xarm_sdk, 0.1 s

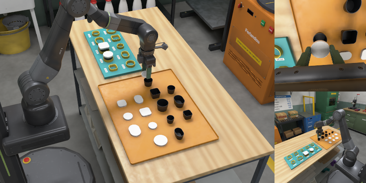R 601 -8 904, -1 0 -100, -1 -100 0, 48. Base. Camera 68 -1273 2015, 27 69 -67, 94 -35 1
arm.set_servo_cartesian([600.6, -7.7, 904.4, 180.0, 0.4, -0.4])
arm.set_gripper_position(373)
base.move(0.0, 0.0, 0.0)

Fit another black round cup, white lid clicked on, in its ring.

arm.set_servo_cartesian([610.8, -7.7, 899.2, 180.0, 0.1, -0.4])
arm.set_gripper_position(296)
